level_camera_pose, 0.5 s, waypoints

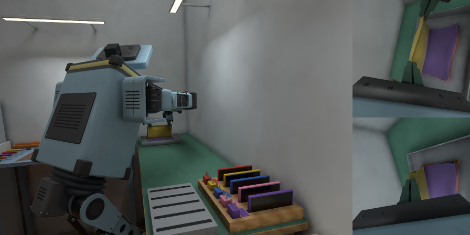R -63 251 1481, -2 82 57, 18 57 -80, 2. L -205 250 1455, 32 74 59, 18 56 -81, 2. Base. Camera 1176, 0 13 99, 100 3 0
R484563620498582557518557420002 L449563614532574559518556419002 B500500500

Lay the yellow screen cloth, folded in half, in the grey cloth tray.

R486574610499586552519551416002 L451574603533578554518551416002
